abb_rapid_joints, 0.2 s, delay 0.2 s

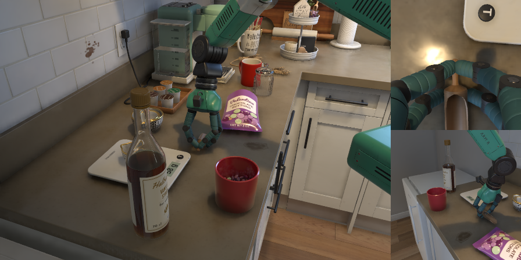R joints -29 60 81 25 49 -40, 495 335 933, -26 22 -94, 63 77 1, 0, tips 18 -6 145, 18 6 144, -18 18 146, -18 -18 146. Torso joints 927. Camera -212 669 1419, 79 -36 -49, -41 -91 0
MoveAbsJ [-29.3,59.8,81.4,24.8,48.7,-39.5], vmax, fine, tool0;
g_MoveTo 0.0;
Set_thumb [18.4,-5.7,144.8];
Set_index [18.4,5.8,144.1];
Set_middle [-18.4,17.7,146.1];
Set_ring [-18.4,-18.5,146.4];
Set_torso [927.3];

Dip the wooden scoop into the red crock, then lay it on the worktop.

g_MoveTo 37.2;
Set_thumb [18.4,-27.4,146.1];
Set_index [18.4,27.3,146.2];
Set_middle [-18.4,28.2,146.1];
Set_ring [-18.4,-28.4,146.3];
